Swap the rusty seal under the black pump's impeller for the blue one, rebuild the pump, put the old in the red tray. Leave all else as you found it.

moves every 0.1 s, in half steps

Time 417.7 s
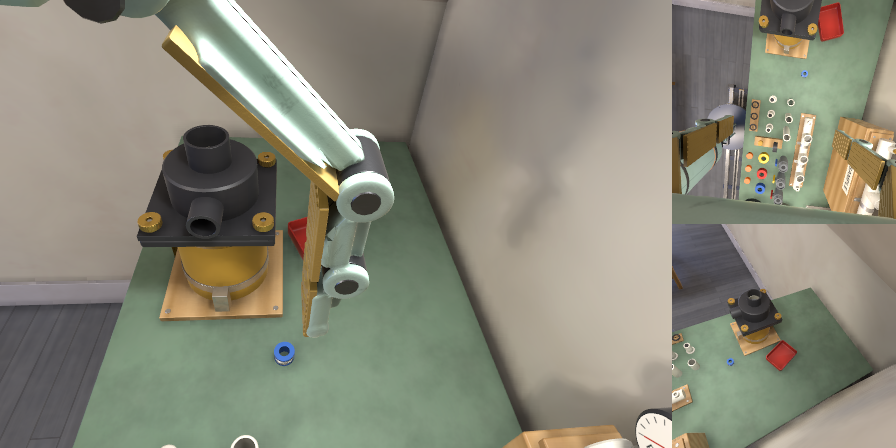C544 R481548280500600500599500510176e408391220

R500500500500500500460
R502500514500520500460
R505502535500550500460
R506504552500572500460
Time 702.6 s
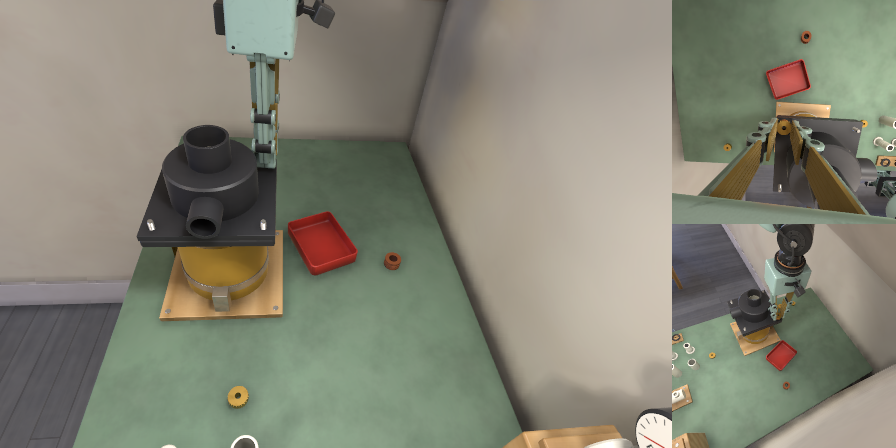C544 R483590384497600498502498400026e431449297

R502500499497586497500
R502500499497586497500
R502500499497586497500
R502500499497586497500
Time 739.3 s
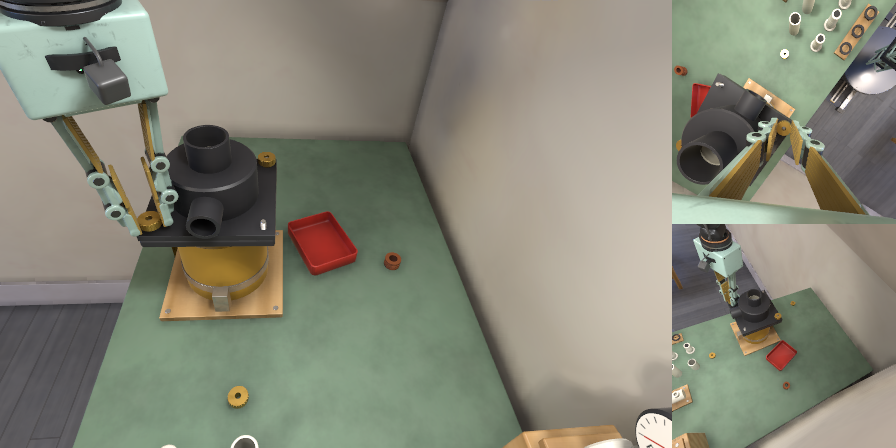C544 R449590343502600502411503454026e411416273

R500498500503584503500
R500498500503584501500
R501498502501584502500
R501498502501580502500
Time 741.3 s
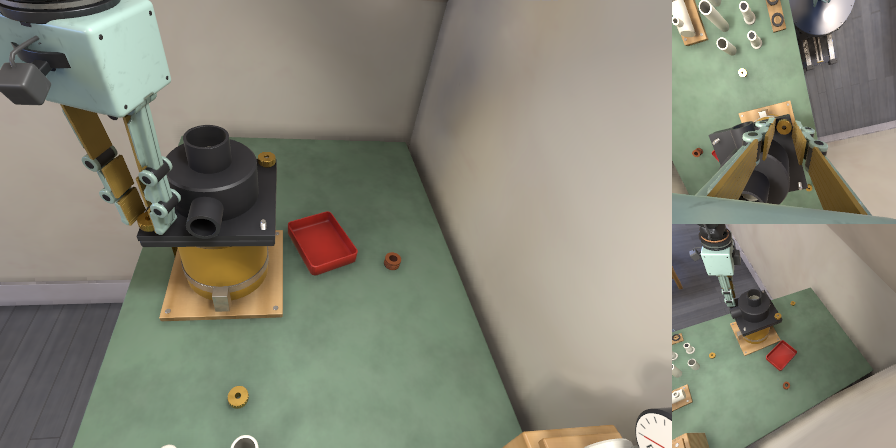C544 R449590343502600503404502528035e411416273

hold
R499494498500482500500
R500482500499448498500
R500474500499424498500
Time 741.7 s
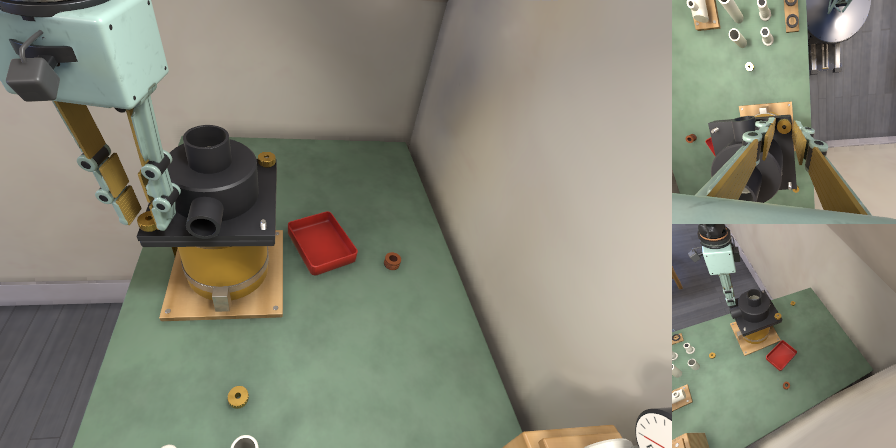C544 R449587343503600503400502505035e410415272

R500478500497414499500
R500486500497414499500
R501494502497414497500
R500498500498414496500
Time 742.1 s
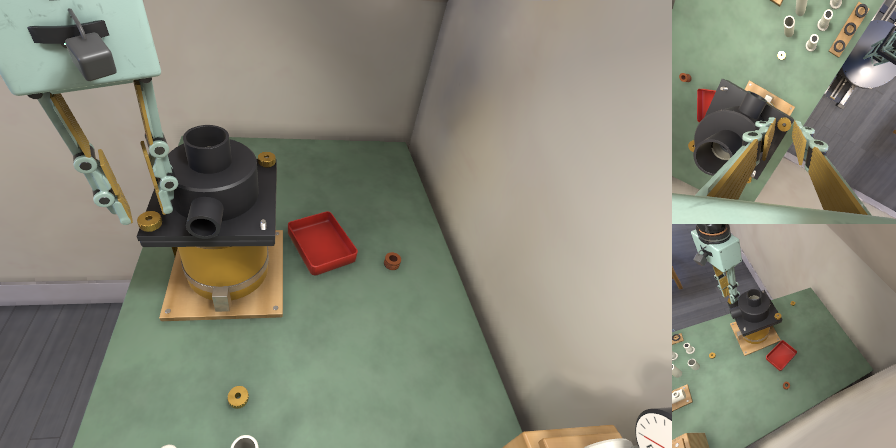C544 R449584343502600503416503446035e410414270

R500502500499414498500
R500500500497414499500
R500500500497416497500
R500500500498414496500
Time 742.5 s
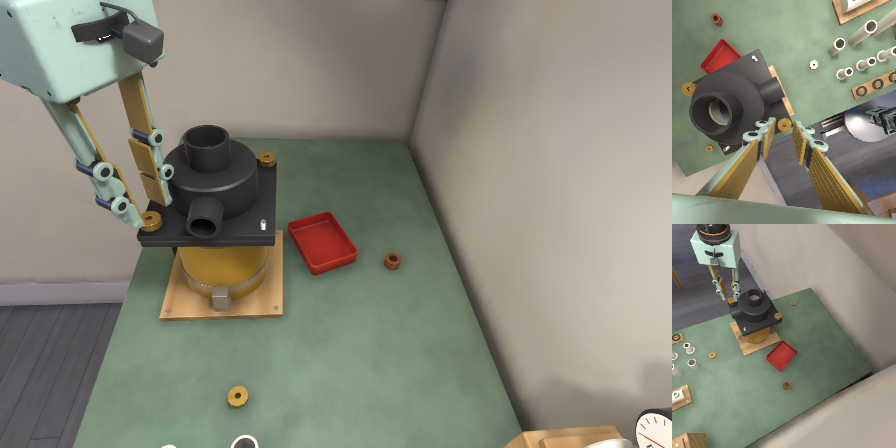C544 R449585343502600502462503407035e410414270

R500500500499414498500
R502500499497414499500
R500500500497416497500
R500500500498416496500
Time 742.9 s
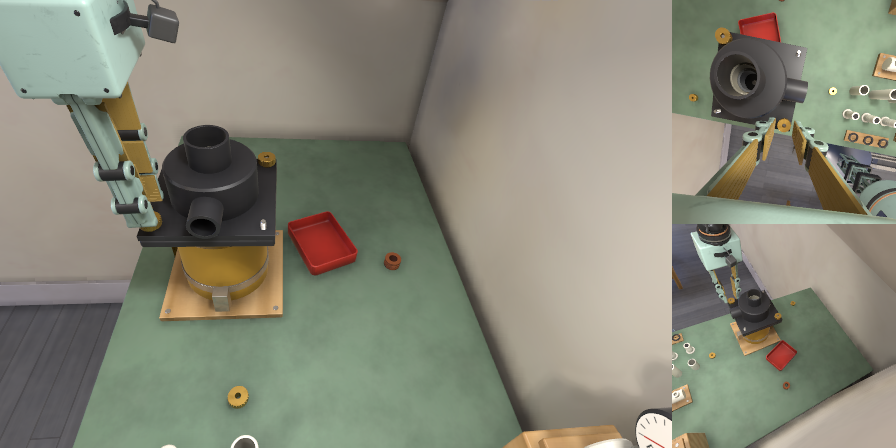C544 R449585343502600502523502403035e410414270

R500498500499414498500
R500500500497414499500
R500502500497414499500
R498500501498416496500
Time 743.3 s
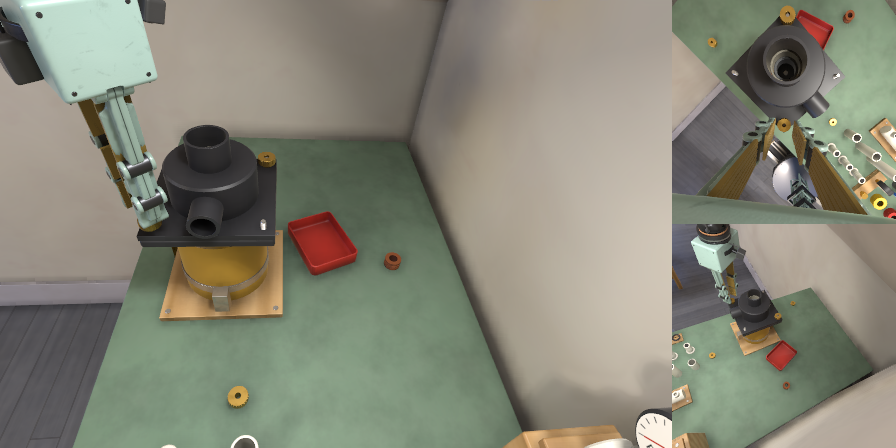C544 R449585343502600503575500434035e410414270

R500500500498416496500
R500500500499414498500
R502500499497414499500
R502500499497414499500
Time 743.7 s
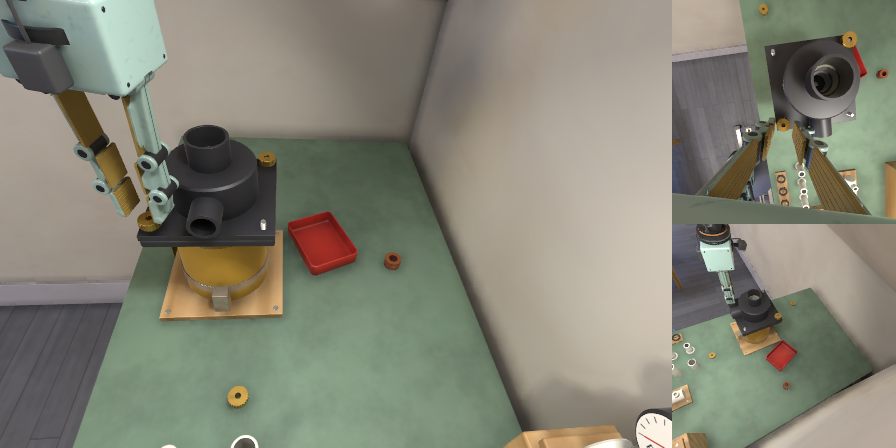C544 R450585343502600503599498490035e410414270

R498500501498416496500
R500500500498416496500
R500500500498414496500
R500500500499414498500
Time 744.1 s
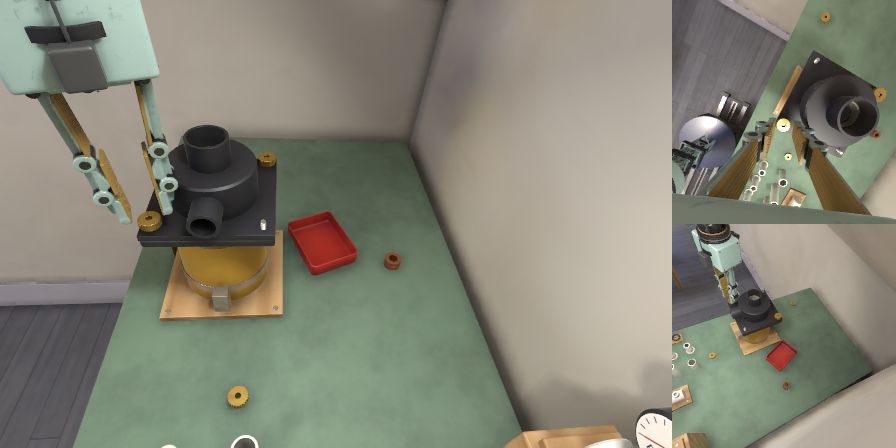C544 R449585343503600503587496550035e409414270

R500500500497416499500
R500500500497416499500
R500506500498414496500
R500510500498414496500
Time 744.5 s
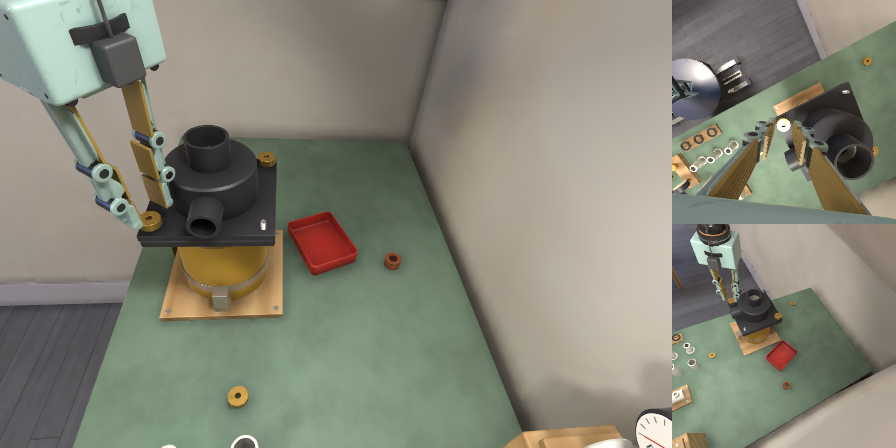C544 R449585343502600503542497591035e410414270

R500518500499416498500
R501526502497416499500
R502524499499434498465
R500510500499466498500
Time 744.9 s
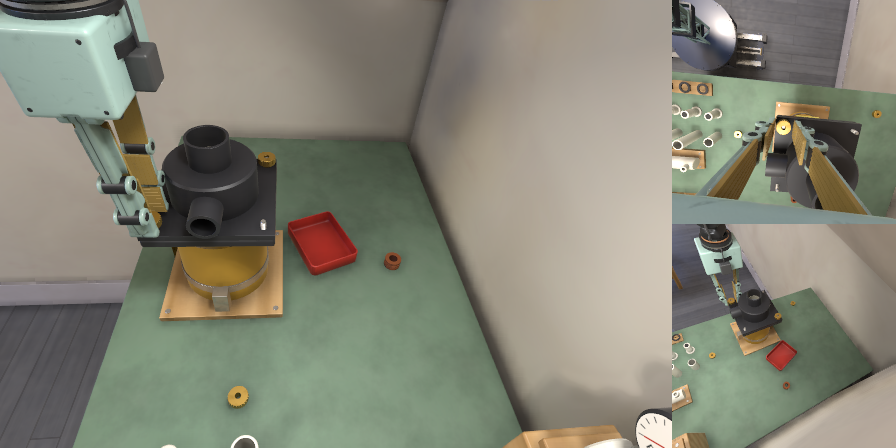C544 R449590343502600503491498600035e411416273

R499500498
R498500501500500500500
hold
R500500500
hold
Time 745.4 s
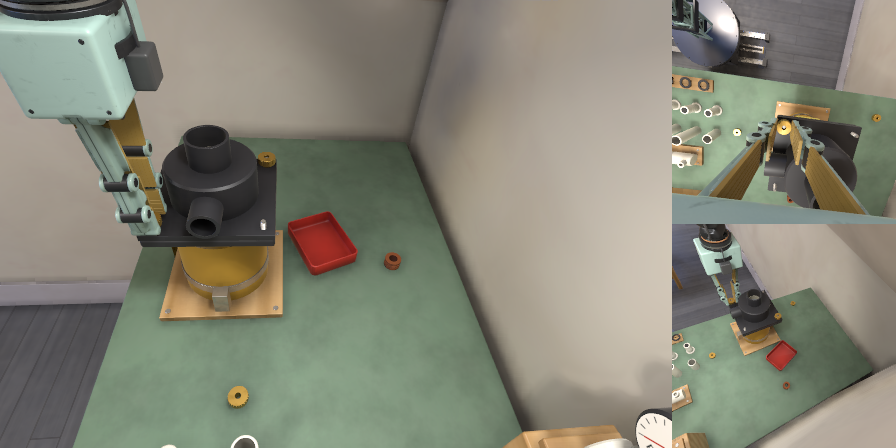C544 R450590343502600502490498599027e411416273

hold
hold
R498500501501534502500
R498500501503568501500
R500500500503584503500
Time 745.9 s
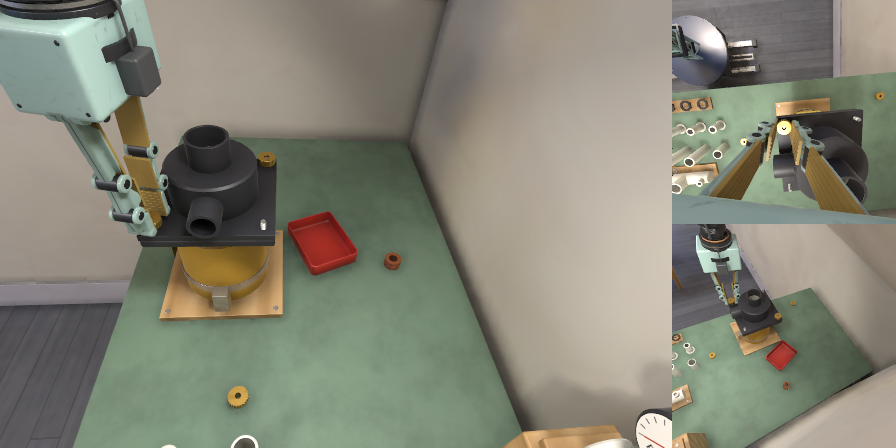C544 R449590343503600502513498599027e411416273

R500500500503584503500
R500500500504584505500
R498500501503584501500
R498500501503584501500
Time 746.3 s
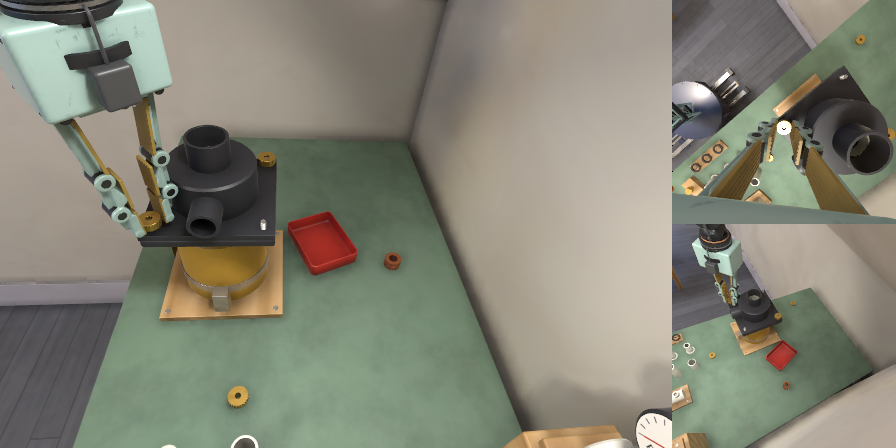C544 R449590343502600502573497568027e411416273

R498500501503584501500
R500500500503584503500
R501500502503582501500
R501500502503582501500
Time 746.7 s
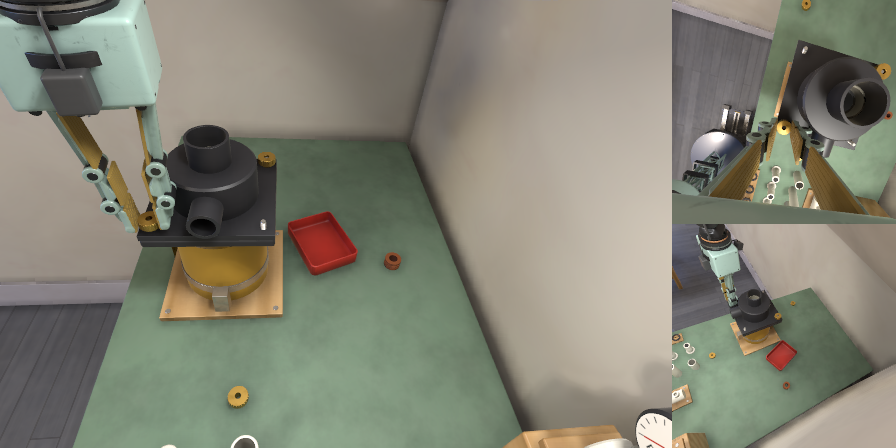C544 R449590343503600502599497515027e411416273

R501500502503584503500
R501500502503584503500
R501500502503584503500
R501500502502584504500
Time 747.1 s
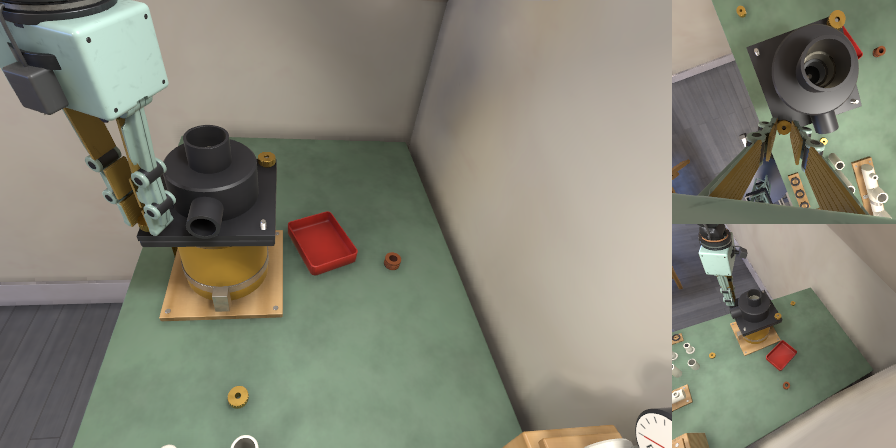C544 R449590343503600502593498463027e410416273

R501500502504584505500
R501500502504584505500
R501500502503584503500
R501500502503584503500
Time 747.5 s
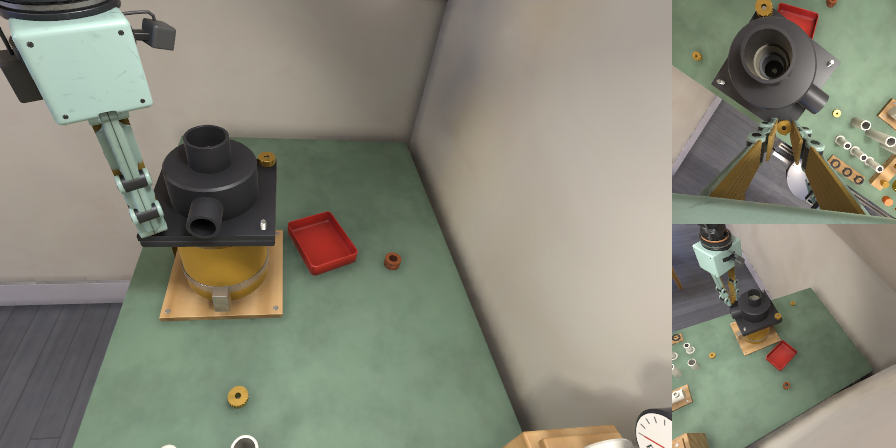C544 R449590343503600502549500413027e411416273

R503500501503584503500
R503500501503584503500
R502500499503584503500
R502500499505584502500
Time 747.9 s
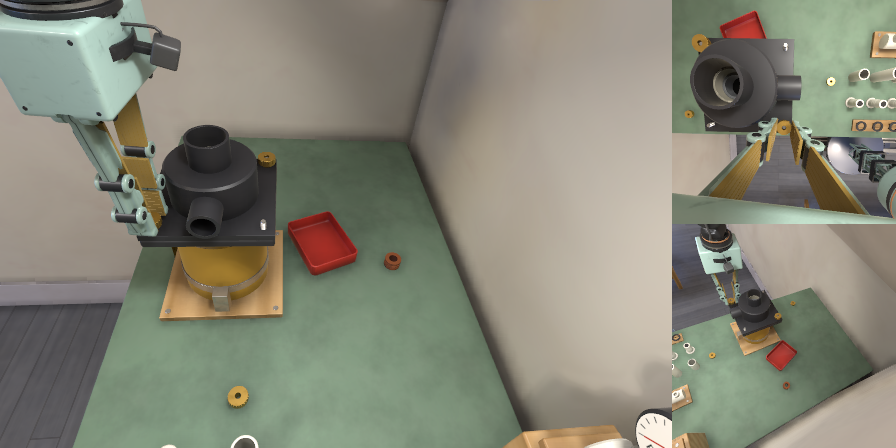C544 R449590343502600502498502400027e411416273

R502500499505584502500
R500500500503584501500
R500500500503584501500
R500500500503584501500
